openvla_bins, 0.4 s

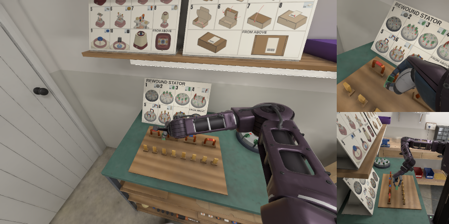R -23 116 578, -34 71 62, 9 -63 77, 6, tips 13 26 104, 13 51 105, 5 36 57, -8 34 51, -17 33 46. Base. Head -7 39. Camera 1417, 0 -77 -63

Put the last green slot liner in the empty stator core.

128 123 124 128 128 128 0 128 128 128 128 128 128 128 129 127 128 129 127 128 129 127 128 128 128 128 128
